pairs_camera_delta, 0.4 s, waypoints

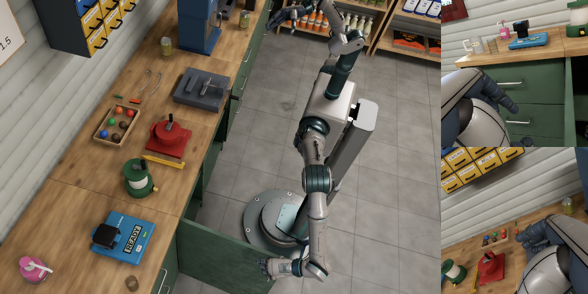R 251 -507 1526, -47 88 -11, -82 -39 41, 93, tips 15 -10 122, 21 103 119, 4 105 123, -13 105 119, -28 102 98. L 170 441 1393, -39 14 91, 92 -1 40, 18, tips 15 -22 122, 15 -73 123, 6 -36 87, -9 -31 78, -18 -32 70. Camera 1804, 7 -59 -80

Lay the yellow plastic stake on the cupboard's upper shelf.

R: position x=+0 y=+0 z=+0 thumb thumb_x=+0 thumb_y=+0 thumb_z=+0 | L: position x=-33 y=-97 z=+78 rotation rx=+2.0 ry=-25.6 rz=+3.1 grip=+3 thumb thumb_x=+0 thumb_y=+2 thumb_z=+0 index index_x=+0 index_y=-2 index_z=+0 middle middle_x=+0 middle_y=+0 middle_z=-1 ring ring_x=+1 ring_y=+0 ring_z=+0 little little_x=+1 little_y=+0 little_z=+1
